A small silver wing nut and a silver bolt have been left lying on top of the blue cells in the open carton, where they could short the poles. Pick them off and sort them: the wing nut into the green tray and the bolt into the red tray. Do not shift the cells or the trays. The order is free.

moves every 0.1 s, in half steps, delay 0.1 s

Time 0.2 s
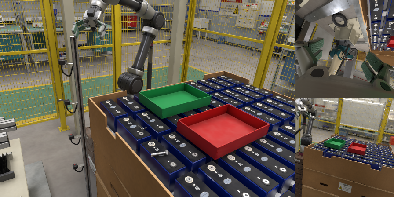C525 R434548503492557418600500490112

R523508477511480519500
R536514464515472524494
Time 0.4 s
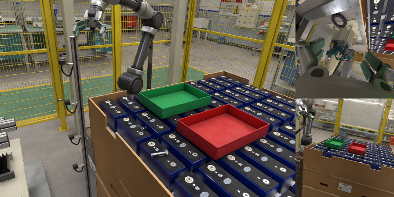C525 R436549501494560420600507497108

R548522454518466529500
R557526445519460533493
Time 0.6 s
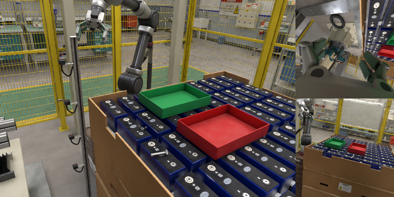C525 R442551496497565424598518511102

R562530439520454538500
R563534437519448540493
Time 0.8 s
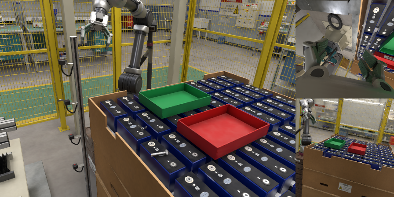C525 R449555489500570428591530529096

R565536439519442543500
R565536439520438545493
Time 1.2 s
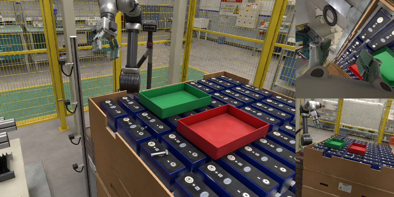C525 R463564475504581441555548569083

R561542441516426547500
R561544441515424546494
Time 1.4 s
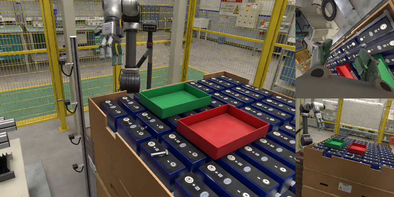C525 R470568469504585448525550583077

R560544443514424544500
R560546443513422545493
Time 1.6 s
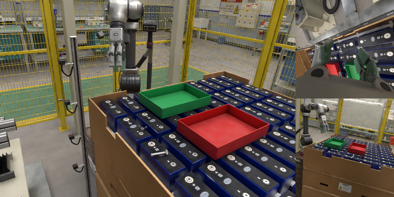C525 R476574462504589454491546588072

R557548442510422542500
R555552443511424539495
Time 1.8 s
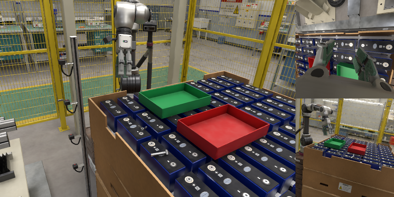C525 R483579455502591459459538583065

R554554444510428537500
R554558444508432536500
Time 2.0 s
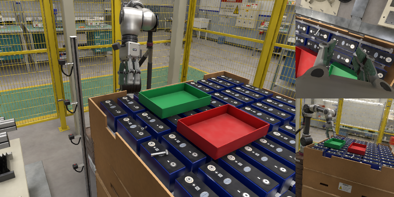C525 R489585449499593463433527569060

R548558446506436533500
R542560448505442528500
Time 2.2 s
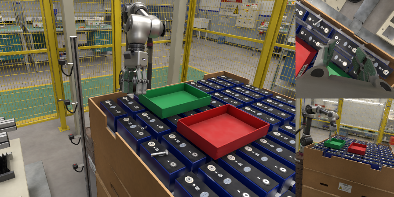C525 R494592443496594465416516551060

R533560454505450524500
R525558460504458519500
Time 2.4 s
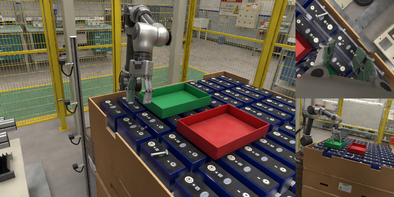C525 R498599438494594466406506534060

R518550470501470512500
R511544477499484506500
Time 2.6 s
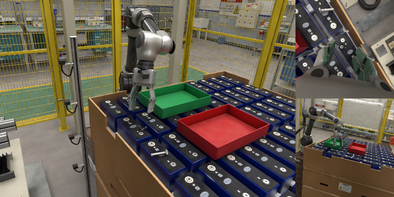C525 R500605434493594467402501522060

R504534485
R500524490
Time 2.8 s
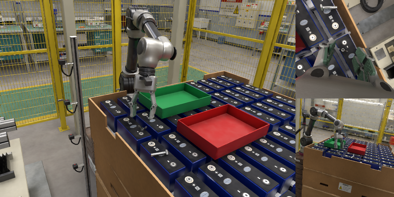C525 R501610432493594466402500520060

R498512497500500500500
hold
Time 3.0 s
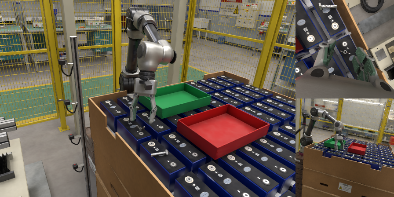C525 R501612431493594467402500520060

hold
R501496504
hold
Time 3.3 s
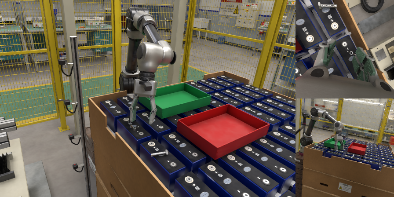C525 R501612431493594466402500520060

R497498502500502500500
R483504500500510500500
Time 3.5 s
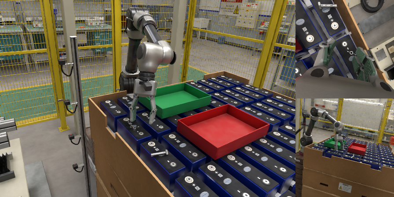C525 R501612431493594467402500520060

R467510499500518500500
R464516498500522500500
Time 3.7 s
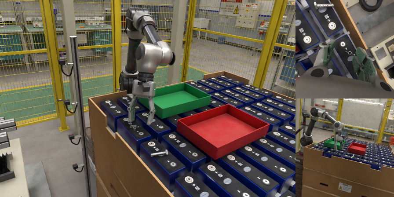C525 R497613431491594467404500526060

R469518498501522502500
R482518498501514502500
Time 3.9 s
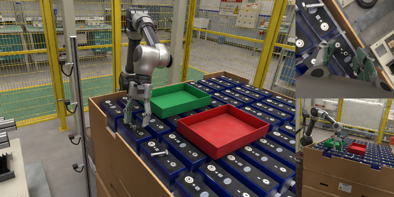C525 R494616430488594468406500534060

R492512499
hold
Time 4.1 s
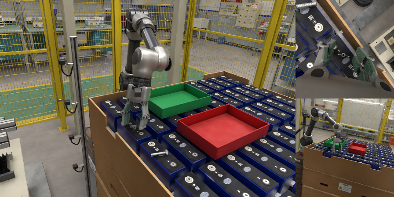C525 R493618430487594469407499536060

R500498503
R500496503498500501460
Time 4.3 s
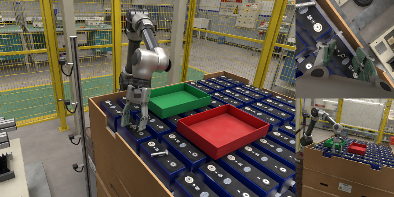C525 R493618430487594469407499536060

R500496503498500501460
R501498502500500500460
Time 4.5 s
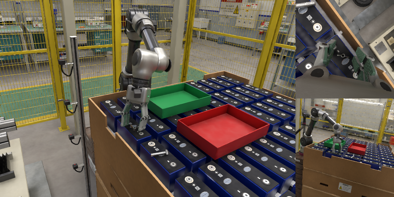C525 R493618430487594469407499536060

hold
hold
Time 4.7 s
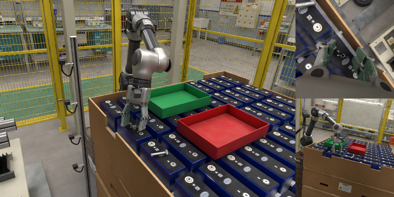C525 R493618429487594469407499536057

R500496503499500498460
R500496503499500498463
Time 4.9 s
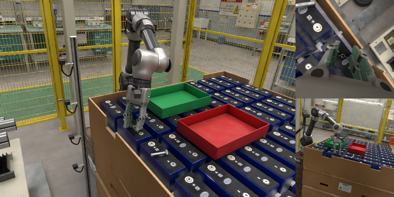C525 R493618429487594469407500536036

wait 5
R501494504
R502492506
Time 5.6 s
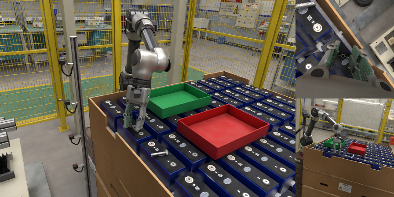C525 R493618429488594469407500536036

hold
hold
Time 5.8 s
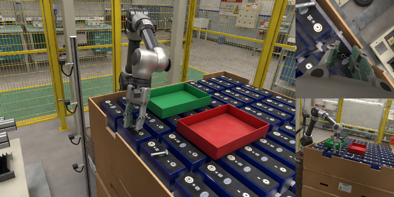C525 R493617430488594468407500536036

hold
R500480503
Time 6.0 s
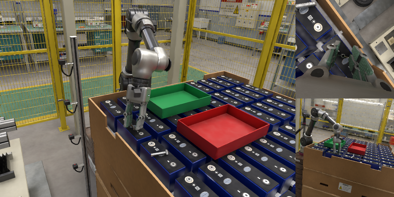C525 R493617430488594468407500536036

R502458506
R509434516500496500500
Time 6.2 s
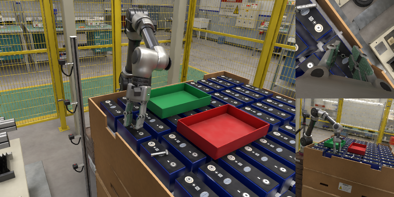C525 R493614430488594468407500536036

R519422526501490502500
R535426549501484502500
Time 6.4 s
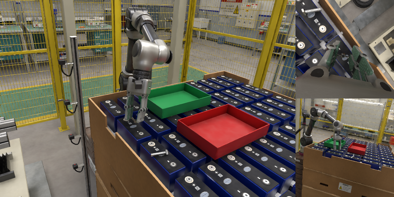C525 R495606432488594468406500533036

R552442569500478500500
R561460582500474500500
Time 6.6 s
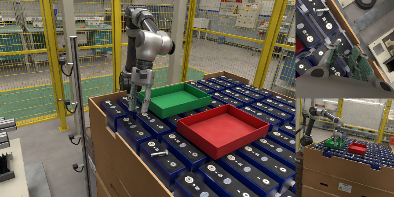C525 R500599439491594467403499526036

R563476585502470499500
R564486587502466499500
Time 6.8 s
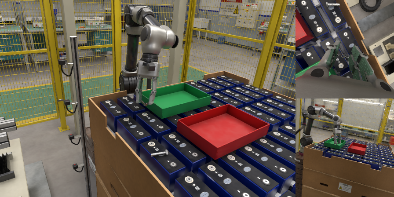C525 R506597448494594466401499515036

R566494588502466499500
R567500590502466499500
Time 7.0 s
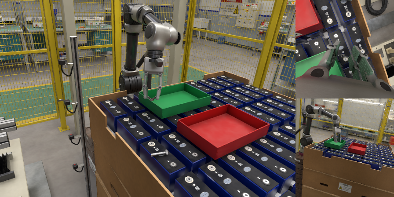C525 R513596457498594466400499503036

R566508588502466499500
R564518587502466499500
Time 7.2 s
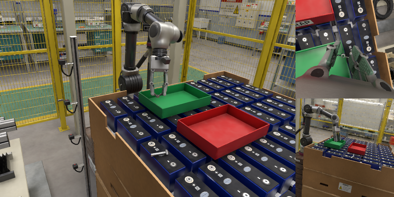C525 R520597467502594466400499490036

R564528582502468499500
R552542569502474499500
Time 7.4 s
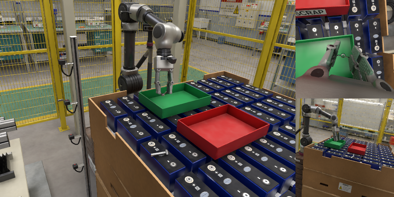C525 R527600475506594466402499479036

R538554554502478499500
R523558533502484499500
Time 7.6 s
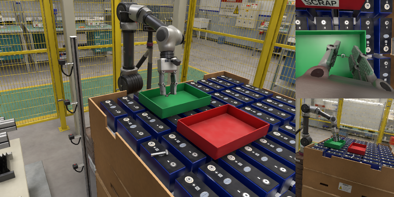C525 R531605481509594467404499471036

R510552515500490497500
R503540505
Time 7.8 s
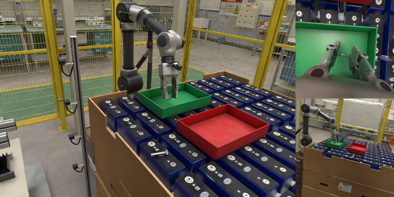C525 R533611483511594468406499467036

R500524503
R500512503
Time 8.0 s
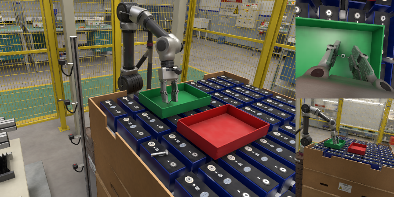C525 R533615483511594468406500467036

R500502503500500500524
R500498503
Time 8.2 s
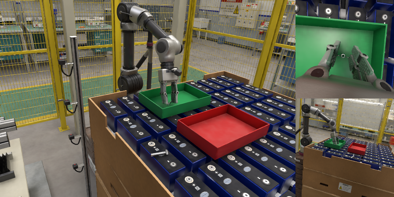C525 R533615483511594468406500467036

hold
hold
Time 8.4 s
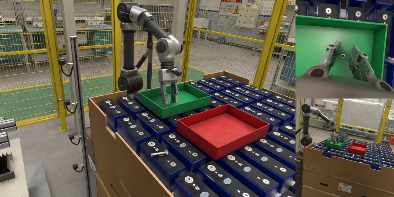C525 R533615483511594468406500467036

hold
hold
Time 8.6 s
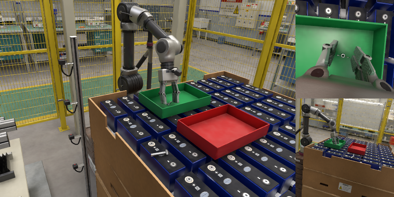C525 R533615483511594468406500467060

hold
hold
R500484503
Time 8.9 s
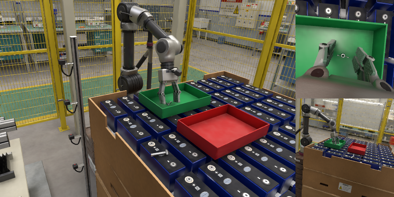C525 R533615483511594468406500467060

R498468504
R494450495501496504500
